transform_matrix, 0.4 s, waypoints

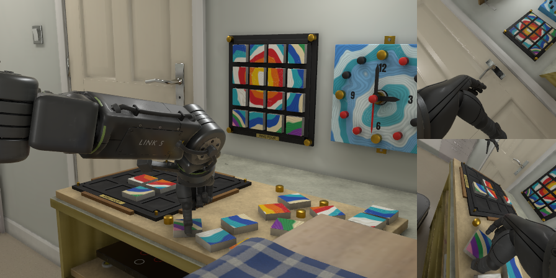R 433 -369 38, 0 0 -100, 49 87 0, 37, tips 13 5 105, 13 73 105, 5 36 62, -8 34 55, -18 33 50. L 500 379 130, 71 0 -71, -71 0 -71, 81, tips 13 10 103, 18 -89 104, 3 -90 105, -11 -90 102, -24 -88 86. Base. Camera 68 -1014 344, 52 83 -21, 84 -54 -1
right matrix: -0.874 0.485 -0.003 0.433 0.485 0.874 0.004 -0.369 0.004 0.002 -1.000 0.038; gripper: 0.037; thumb: 0.013 0.005 0.105; index: 0.013 0.073 0.105; middle: 0.005 0.036 0.062; ring: -0.008 0.034 0.055; little: -0.018 0.033 0.050
left matrix: 0.002 -0.709 0.706 0.500 -1.000 0.001 0.004 0.379 -0.003 -0.706 -0.709 0.130; gripper: 0.081; thumb: 0.013 0.010 0.103; index: 0.018 -0.089 0.104; middle: 0.003 -0.090 0.105; ring: -0.011 -0.090 0.102; little: -0.024 -0.088 0.086
base: 0.000 0.000 0.000

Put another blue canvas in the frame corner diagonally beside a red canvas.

right matrix: -0.874 0.485 -0.002 0.433 0.485 0.874 0.003 -0.369 0.003 0.002 -1.000 0.034; gripper: 0.016; thumb: 0.014 0.016 0.104; index: 0.013 0.059 0.104; middle: 0.005 0.036 0.060; ring: -0.008 0.034 0.053; little: -0.018 0.034 0.048
left matrix: 0.002 -0.708 0.706 0.500 -1.000 0.001 0.004 0.379 -0.003 -0.706 -0.708 0.130
